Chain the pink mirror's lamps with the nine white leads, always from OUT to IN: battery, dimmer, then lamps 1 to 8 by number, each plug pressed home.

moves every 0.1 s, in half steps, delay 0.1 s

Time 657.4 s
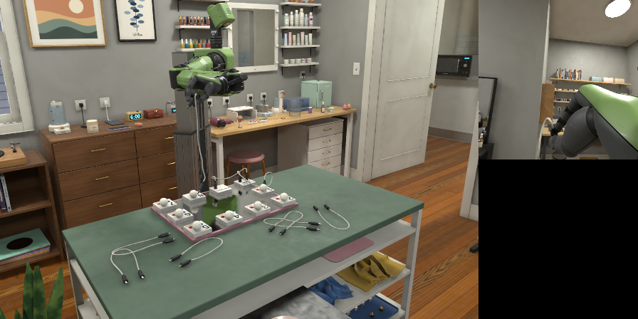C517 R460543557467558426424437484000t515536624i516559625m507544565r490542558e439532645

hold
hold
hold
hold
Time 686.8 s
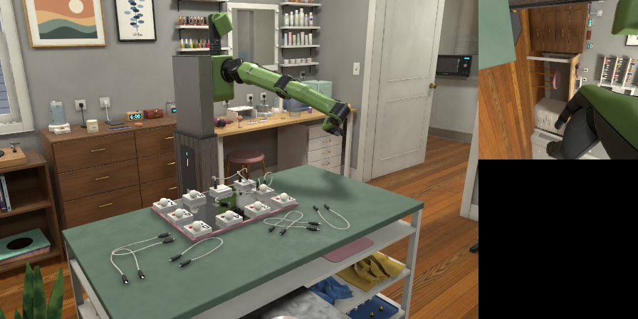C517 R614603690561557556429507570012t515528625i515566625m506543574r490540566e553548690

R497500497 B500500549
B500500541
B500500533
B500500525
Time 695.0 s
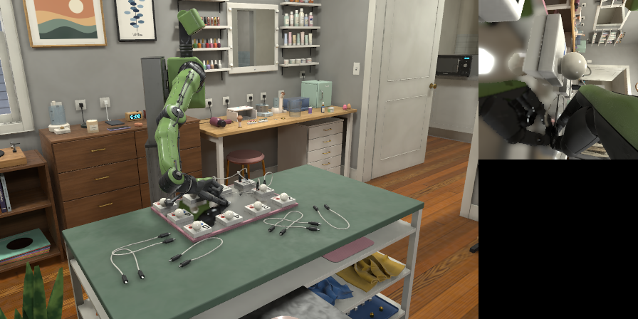C517 R481637572581558492515492599000t513537624i516559626m506544570r490541562e432567607

hold
Rm500500497r500501497
hold
hold
Rm500500497r500501498
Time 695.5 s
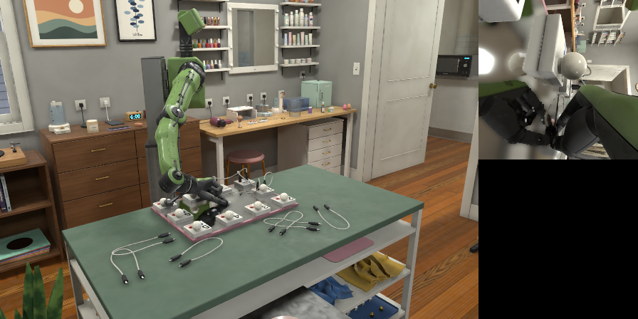C517 R481637572581558492515492599000t513537624i516559626m506544566r490542558e432567607

hold
hold
R500496497500498500500m500501498r500501499
R500486497503496500500
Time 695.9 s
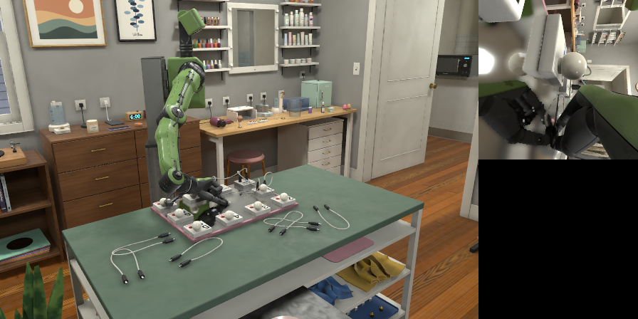C517 R481637572581558492515492599000t513537624i516559626m506544564r490542556e432567607

R500474497504494499500
R500468500506492498500t501508498i501490497
R501470502506494498500t501505498i500493498m500500501r500500501
R501478502504496499500m500499502r500499502
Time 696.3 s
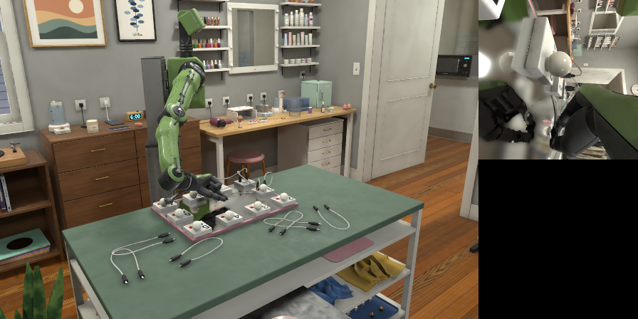C517 R481632572582557498510489599000t513536624i516558626m506545562r490543555e434566607

R500490500502498499500t502506498i501493498
Rm500499502r500499502
hold
hold
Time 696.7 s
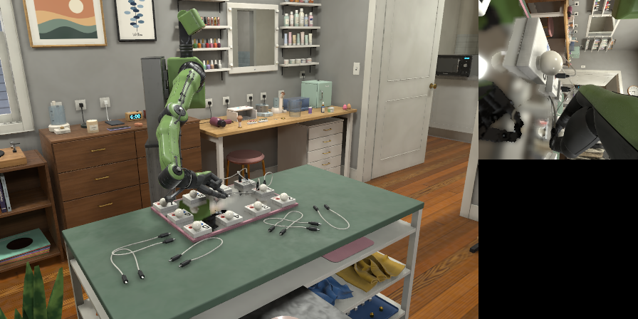C517 R481630572582557499509488599000t514535624i516558626m506544565r490542558e434565606

hold
R504484499510500512500
R507466496520500525500
R512456495524500532500t501507498i501492498
R510458497522502533500i501493498
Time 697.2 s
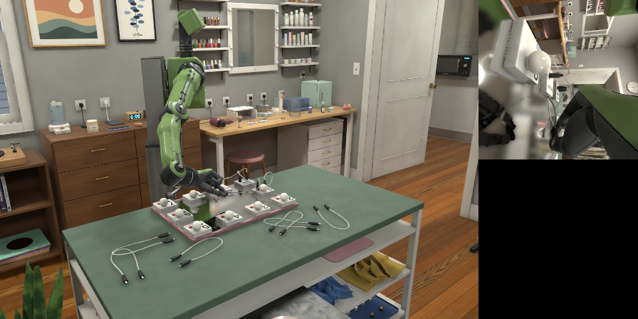C517 R481627572578563503511482598000t514535624i516558626m506544565r490542558e436563605

R512460498521502535500m500500501
R512460498520504533500
R516460497518506534500
R517462496517508536500
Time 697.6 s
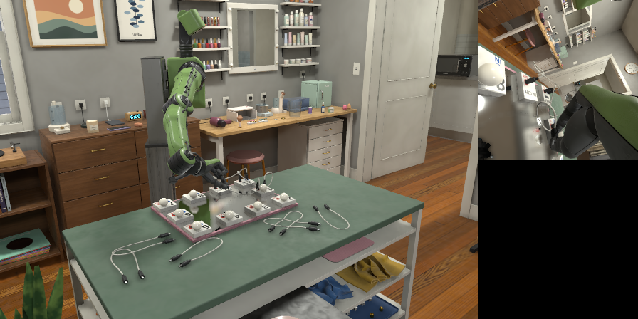C517 R483620571561578513518470594000t514536624i516558626m507544566r490542558e441556603

R523464496515510534500
R529468497512514534500
R537474495511518532500
R545480494508522532500
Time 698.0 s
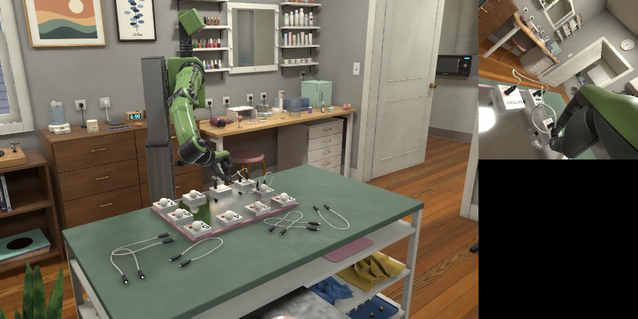C517 R487613571541589519533466588000t514536624i516558626m507544566r490542558e447550601

R550486492506526529500
R551488489505528527500
R551486489505530525500
R551484489505530525500
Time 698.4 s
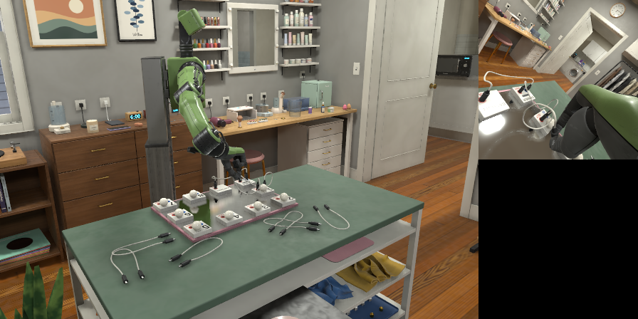C517 R496610569524595518554471579000t514536624i516558626m507544566r490542558e452545601

R549486490503530526500
R549488490500530526500
R558496491495530522500
R566504489490530519500
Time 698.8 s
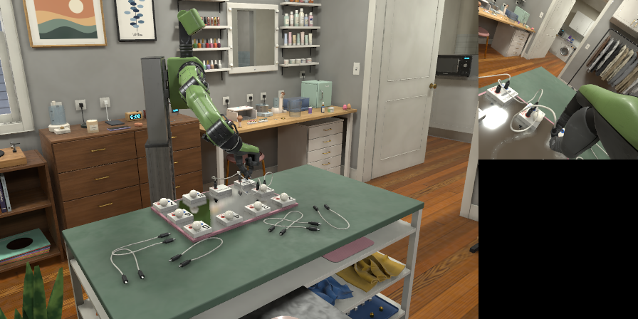C517 R505607567510598517574481564000t513536624i516558626m507544566r490542558e458540601

R574514486483530511500t500508498
R578520485478528505500t501509498i502491497m500501499
R577522483475526498500t501510497i502490496m500501498r500501499
R573522481472522495500t502511497i502489496r500501498
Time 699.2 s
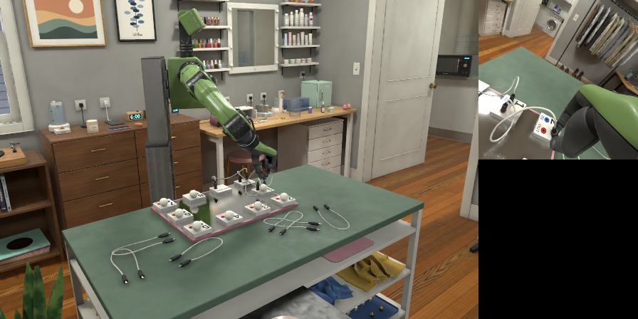C517 R519609564502600506587495549000t512536624i516558626m507544566r490542558e464536602

R564522480471522490500t503513496i502488496m500500498
R559520480470520489500t504514496i502487496
R553518479471520487500
R550514482471520487500
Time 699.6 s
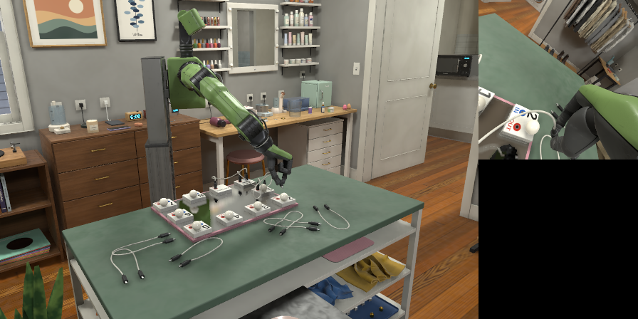C517 R533614559506599486594499535000t512536624i517557626m507545563r490543556e467533602

R543512486471520487500
R535510486473520489500
R528508487474520488500
R522504489474522488500t504511497i501488496r500500499
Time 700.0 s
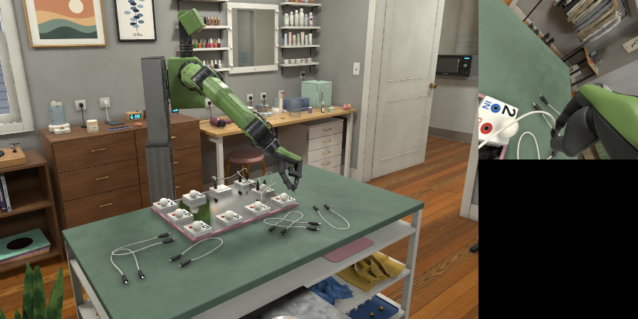C517 R542616555510594466598497521000t512537624i517557626m507545563r490543556e467532603

R519500492474522488500t504507498i500492497
R515494496474522488500i500493498m500500501r500500501
R507496499477524488500t503507498i500494498
R498496501480526488500m500500502r500499502
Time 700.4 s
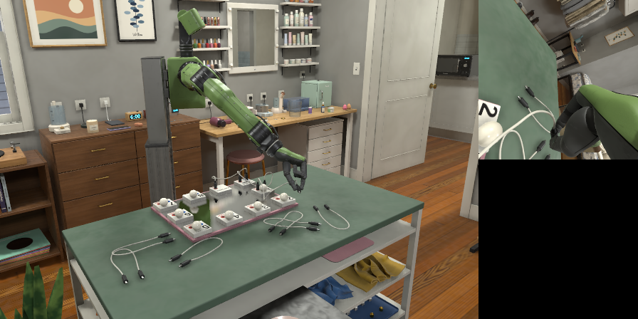C517 R546616552511585448599491507000t514536624i516558626m507545563r490543556e467532603

R494494505481526487500
R491492508481526487500t501507498r500499501
R486488511483526488500
R482486515484528487500
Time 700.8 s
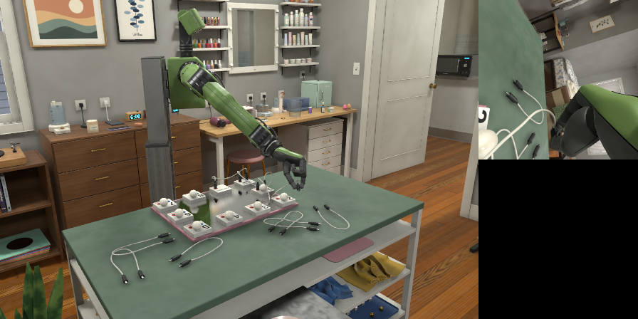C517 R545615553507576436598482490000t514536624i516558626m507545565r490542558e464534602

R477484522489530483500i501492498e475524495
R472488526492532481500i501493498e476524496
R467488530495534481500t502508497i502492497e482522497
R466484534496534480500t502509497i502490497m500500499r500501499
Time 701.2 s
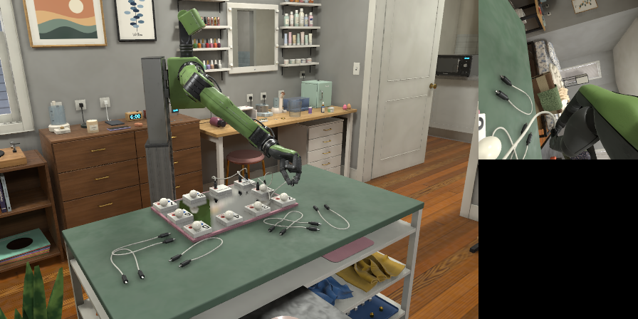C517 R541612557501570429591470472000t514536624i516558626m507545565r490542558e460538601

R470484533501532479500t502511497i502489497
R473488530504530476500t502512496i501488496m500500498r500501498
R475490529507530474500t502513496i501487495
R476492528510528474500t503514495
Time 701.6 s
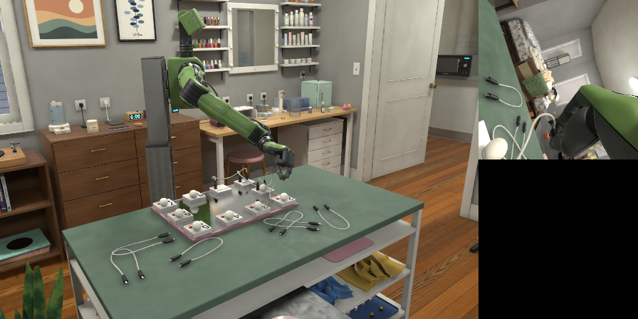C517 R535609563495570429577457452000t513536624i516558626m507545564r490543557e457543601

R482492525510528474500
R485494523510526474500t503511496i502489496
R489496522511526473500t502507498i501492498
R493498519511524470500t502506498i501494498m500500501r500500501
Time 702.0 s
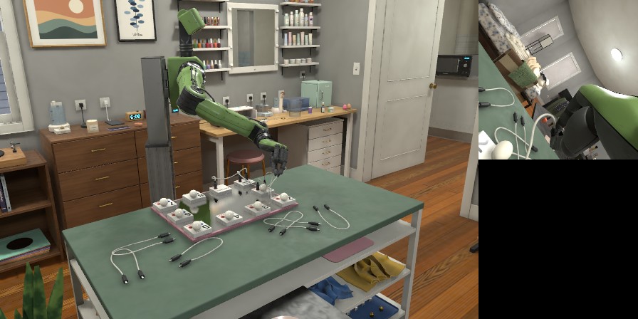C517 R531608569496576436557449436000t513536624i516558626m507545563r490543556e453550602

R497498518511524470500
R498500517513524471500m500500502r500499502
R500500513513524471500
R500502510511522470500
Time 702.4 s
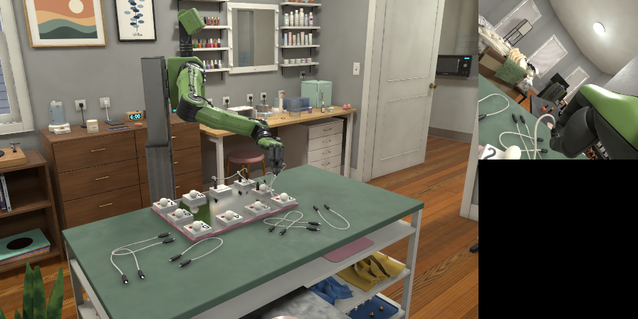C517 R530608573502582443533446423000t514536624i516558626m507545565r490543557e452557603

R503504510511522470500
R503504510513524471500
R505506509513524471500
R505508506511524473500
